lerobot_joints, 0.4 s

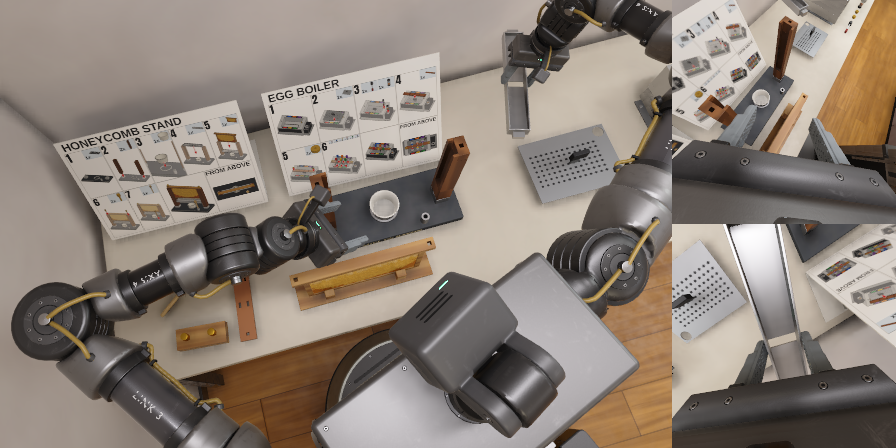R joints 109 74 -120 87 -71 11 -38, 463 -583 260, 11 13 -99, 62 77 17, 47. L joints 96 22 -91 129 -45 -9 106, 381 -52 377, 0 -69 -72, -100 0 0, 74. Torso joints 853. Base. Camera 117 112 1284, 29 -15 -95, -59 -81 -5
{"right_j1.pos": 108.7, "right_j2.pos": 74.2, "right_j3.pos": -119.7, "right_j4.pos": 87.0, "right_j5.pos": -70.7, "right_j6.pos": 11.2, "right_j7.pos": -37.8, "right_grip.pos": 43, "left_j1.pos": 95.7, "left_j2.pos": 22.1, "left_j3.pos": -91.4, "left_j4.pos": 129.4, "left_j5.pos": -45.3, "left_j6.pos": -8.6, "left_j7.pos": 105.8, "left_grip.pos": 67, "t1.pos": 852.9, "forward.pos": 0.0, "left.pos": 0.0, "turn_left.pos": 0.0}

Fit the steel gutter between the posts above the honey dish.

{"right_j1.pos": 114.9, "right_j2.pos": 65.4, "right_j3.pos": -119.5, "right_j4.pos": 96.8, "right_j5.pos": -76.7, "right_j6.pos": 17.3, "right_j7.pos": -55.8, "right_grip.pos": 34, "left_j1.pos": 95.4, "left_j2.pos": 22.2, "left_j3.pos": -91.5, "left_j4.pos": 129.5, "left_j5.pos": -45.2, "left_j6.pos": -8.9, "left_j7.pos": 105.4, "left_grip.pos": 67, "t1.pos": 855.1, "forward.pos": 0.0, "left.pos": 0.0, "turn_left.pos": 0.0}
